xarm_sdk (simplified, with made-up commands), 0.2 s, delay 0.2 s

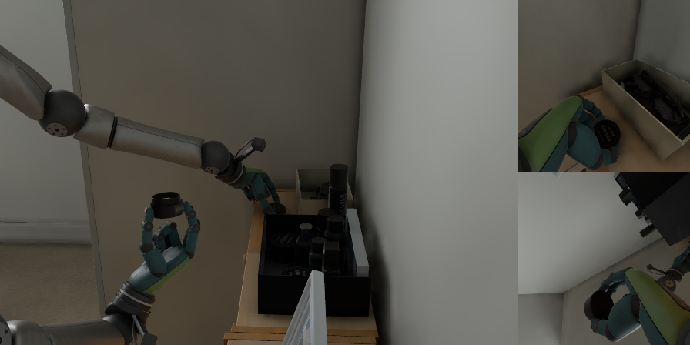R 403 -85 211, 3 17 99, 98 17 -5, 43, tips 15 18 124, 24 76 125, 6 75 125, -10 43 56, -22 42 51. L 750 242 14, 43 -31 -85, -60 -80 0, 32, tips 16 -15 124, 15 -79 125, 6 -44 64, -10 -42 57, -22 -41 52. Camera 179 -963 638, 37 85 -37, 91 -41 0
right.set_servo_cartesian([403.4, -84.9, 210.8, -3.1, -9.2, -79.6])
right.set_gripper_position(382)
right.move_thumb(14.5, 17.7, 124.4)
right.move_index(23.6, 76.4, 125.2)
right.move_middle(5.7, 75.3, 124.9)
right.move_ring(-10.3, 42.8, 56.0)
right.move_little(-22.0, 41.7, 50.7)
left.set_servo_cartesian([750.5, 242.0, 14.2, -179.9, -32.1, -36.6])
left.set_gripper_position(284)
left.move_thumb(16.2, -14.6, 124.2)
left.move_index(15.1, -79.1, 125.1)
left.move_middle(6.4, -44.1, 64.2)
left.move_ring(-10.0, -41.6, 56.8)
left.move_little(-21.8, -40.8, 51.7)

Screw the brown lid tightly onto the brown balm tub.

right.set_servo_cartesian([403.4, -84.9, 211.0, -3.1, -9.2, -79.6])
right.set_gripper_position(251)
right.move_thumb(18.3, 59.7, 109.4)
right.move_index(21.1, 53.5, 119.2)
right.move_middle(5.3, 54.4, 117.9)
right.move_ring(-10.6, 42.3, 55.7)
right.move_little(-21.6, 41.7, 50.6)
left.set_servo_cartesian([744.3, 236.0, 51.1, -179.9, -32.1, -36.6])
left.set_gripper_position(152)
left.move_thumb(15.8, -22.3, 123.3)
left.move_index(15.7, -71.3, 124.3)
left.move_middle(6.4, -45.1, 62.2)
left.move_ring(-10.1, -41.8, 56.0)
left.move_little(-21.4, -41.0, 51.5)
